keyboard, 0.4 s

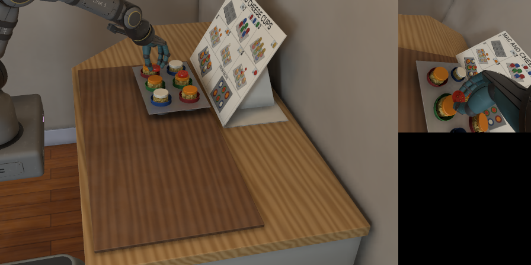R -107 683 1311, 0 100 0, 68 0 73, 23, tips 13 21 104, 18 57 105, 4 56 105. Base. Camera 788, 2 57 82, 100 -3 0

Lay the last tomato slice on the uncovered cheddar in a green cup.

> a1 f2 s4 x15 thumb 2 0 0
